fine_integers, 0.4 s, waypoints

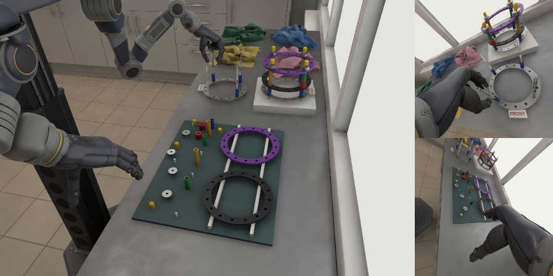R 365 -374 217, 0 0 -100, 57 82 0, 96, tips 15 -12 123, 21 106 124, 4 106 125, -13 107 122, -28 104 102. L 381 434 114, 7 -9 -99, -92 -39 -3, 27, tips 15 -26 124, 24 -68 126, 6 -68 125, -10 -40 66, -21 -40 59. Base. Camera 675 -721 641, -22 76 -62, 97 24 -4
36543,-37427,21730,-9359,-29979,-4,9600,1494,-1204,12306,2111,10565,12424,396,10633,12532,-1254,10669,12163,-2814,10436,10223,38126,43367,11358,25896,-17085,1597,2663,1457,-2623,12406,2397,-6788,12554,581,-6784,12528,-979,-4014,6607,-2138,-3969,5910,0,0,0

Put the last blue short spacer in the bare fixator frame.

36553,-37398,21751,-9491,-29938,-32,9600,1492,-1200,12307,2112,10562,12425,393,10631,12533,-1256,10666,12164,-2815,10434,10224,38763,40911,19160,25361,-18759,337,2700,1460,-2634,12406,2402,-6795,12553,579,-6791,12525,-983,-4002,6552,-2083,-3874,5979,-41,-19,0
